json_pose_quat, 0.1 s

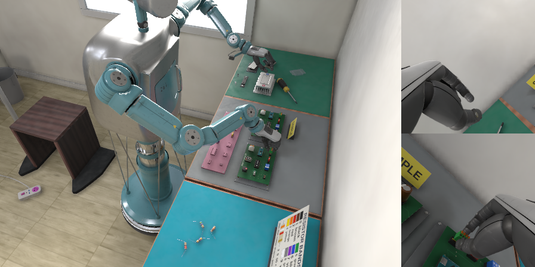R 586 15 33, 12 0 -99, 99 -2 12, 0, tips 15 37 124, 16 59 125, 7 44 63. L 482 410 162, 59 -11 -80, -79 14 -60, 7, tips 15 -31 124, 15 -63 125, 6 -44 74. Base. Camera 594 -904 1020, -23 66 -72, 94 33 0
{"right": {"position": [0.586, 0.015, 0.033], "rotation": [0.041, 0.711, 0.700, 0.044], "gripper": 0.000, "thumb": [0.015, 0.037, 0.124], "index": [0.016, 0.059, 0.125], "middle": [0.007, 0.044, 0.063]}, "left": {"position": [0.482, 0.410, 0.162], "rotation": [0.204, -0.609, 0.726, -0.245], "gripper": 0.007, "thumb": [0.015, -0.031, 0.124], "index": [0.015, -0.063, 0.125], "middle": [0.006, -0.044, 0.074]}, "base": [0.000, 0.000, 0.000]}

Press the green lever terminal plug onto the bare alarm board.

{"right": {"position": [0.585, 0.016, 0.030], "rotation": [0.047, 0.717, 0.695, 0.036], "thumb": [0.017, 0.050, 0.120], "index": [0.018, 0.047, 0.121], "middle": [0.006, 0.044, 0.064]}, "left": {"thumb": [0.015, -0.032, 0.124]}}
